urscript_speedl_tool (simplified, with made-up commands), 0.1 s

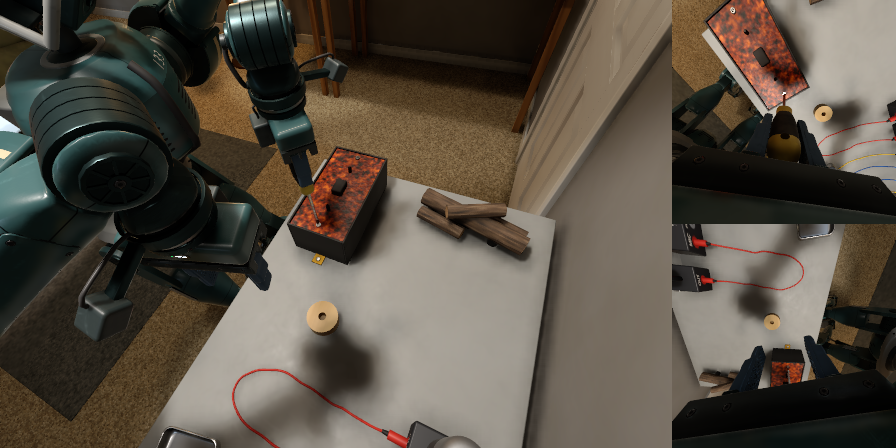R -152 328 159, 0 100 6, -99 -1 13, 55. L -98 375 362, 0 100 1, 35 0 -94, 32. Base. Camera 628, -9 82 56, 99 11 0

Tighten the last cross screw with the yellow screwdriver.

right: speedl(in_tool([0.000, 0.000, 0.000, 0.00, 0.00, 0.00]), a=5)
right: rq_move(127)
left: speedl(in_tool([-0.004, 0.004, 0.000, 0.01, 0.02, -1.91]), a=5)
left: rq_move(255)
set_base([0.000, 0.000, 0.00])
